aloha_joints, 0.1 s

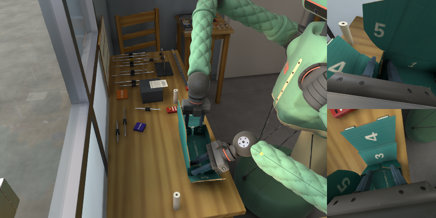R joints 118 -7 -110 96 -64 66 -12, 574 329 855, 3 0 -100, -97 -26 -3, 51. L joints 118 108 -123 143 30 -60 64, 553 543 829, 81 20 -54, 24 -97 0, 32. Torso joints 464. Camera 549 1139 1601, 15 -76 -64, -98 -17 -2
[2.055, 1.883, -2.153, 2.490, 0.527, -1.042, 1.121, 0.29, 2.062, -0.123, -1.924, 1.675, -1.120, 1.145, -0.213, 0.46, 0.464]

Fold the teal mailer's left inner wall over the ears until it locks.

[2.067, 1.891, -2.069, 2.512, 0.623, -1.094, 1.068, 0.37, 2.057, -0.129, -1.936, 1.679, -1.135, 1.128, -0.204, 0.46, 0.464]
